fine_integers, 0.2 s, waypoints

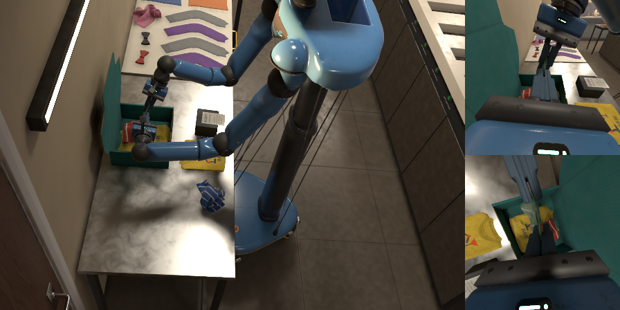R 572 23 277, 33 28 -90, 94 -14 31, 7. L 571 89 302, 4 -98 -17, -98 -1 -18, 2. Base. Camera 396 1305 1653, -11 -61 -79, -99 1 13
57205,2256,27665,22482,20517,6943,677,57053,8868,30195,12700,-14663,12759,209,0,0,0

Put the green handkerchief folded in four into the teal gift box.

56837,2341,28061,21700,20562,5651,410,56534,9239,29724,12016,-13710,13473,0,2,15,1
